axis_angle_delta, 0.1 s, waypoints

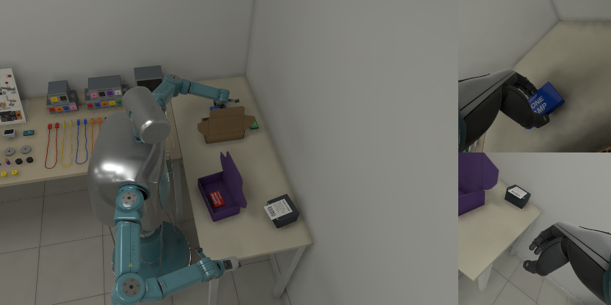R 423 -334 921, -7 20 -98, 94 34 0, 26, tips 15 27 124, 21 67 125, 4 68 125. L 355 668 835, 0 0 -100, 31 -95 0, 50, tips 15 -13 124, 21 -77 125, 4 -78 125. Base. Camera 359 -924 2387, 3 63 -78, 100 2 6

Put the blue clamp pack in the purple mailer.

right position: 0.0 0.0 0.0; rotation: 0.19 0.23 0.95 0.3; gripper: 2.7; thumb: 0.0 0.0 0.0; index: 0.0 0.0 0.0; middle: 0.0 0.0 0.0
left position: 0.0 0.0 3.0; rotation: -0.90 0.00 0.43 0.1; gripper: 3.5; thumb: 0.1 -1.3 -0.1; index: 0.0 0.9 -0.1; middle: 0.0 0.5 -0.1
base: 0.0 0.0 0.0
